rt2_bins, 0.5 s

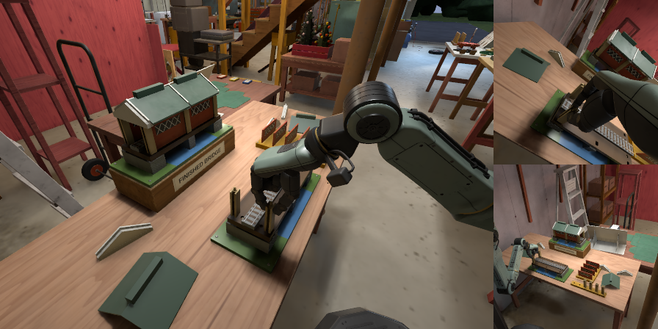R 251 415 146, -2 2 -100, 62 78 0, 2, tips 21 41 148, 22 69 150, 8 54 76, -13 51 68. Base. Camera -82 532 508, 79 -15 -59, -17 -98 2

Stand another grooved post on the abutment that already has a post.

0 127 128 125 128 128 128 255 127 128 128 128 128 128 128 128 128 128 128 128 128 128 128
